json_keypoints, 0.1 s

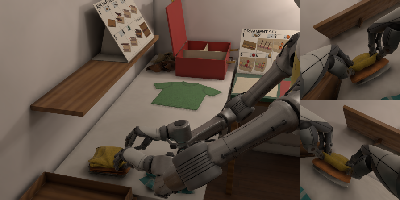R 730 72 63, 63 26 -73, 73 10 67, 2, tips 17 39 134, 27 56 136, 6 57 138, -11 51 132. L 727 174 65, 65 -22 -73, -74 5 -67, 3, tips 16 -37 135, 27 -56 136, 6 -58 139, -11 -51 132. Base. Camera 262 1175 888, 28 -85 -45, -95 -30 -4
{"right": {"points": [654.3, 40.1, 150.8, 721.8, 70.5, 55.7, 737.9, 72.8, 70.4], "thumb": [16.5, 38.6, 134.5], "index": [26.6, 56.1, 136.3], "middle": [6.5, 57.4, 138.3], "ring": [-11.3, 51.3, 131.7]}, "left": {"points": [648.9, 201.1, 151.9, 718.0, 174.9, 56.6, 735.3, 173.7, 72.4], "thumb": [16.3, -37.2, 134.6], "index": [27.2, -56.1, 136.4], "middle": [6.0, -57.6, 138.5], "ring": [-11.1, -51.0, 131.5]}, "base": [0.0, 0.0, 0.000]}

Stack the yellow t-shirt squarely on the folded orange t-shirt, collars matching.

{"right": {"points": [655.4, 39.0, 151.7, 723.5, 69.3, 57.1, 738.2, 71.4, 70.5], "thumb": [20.5, 73.6, 117.5], "index": [20.6, 35.1, 126.4], "middle": [5.5, 44.4, 130.3], "ring": [-11.3, 56.3, 131.7]}, "left": {"points": [649.0, 202.2, 151.0, 718.9, 176.3, 56.4, 733.7, 175.2, 69.8], "thumb": [20.3, -73.2, 117.6], "index": [20.2, -35.1, 126.4], "middle": [6.0, -44.6, 129.5], "ring": [-11.1, -56.0, 132.5]}, "base": [0.0, 0.2, 0.000]}
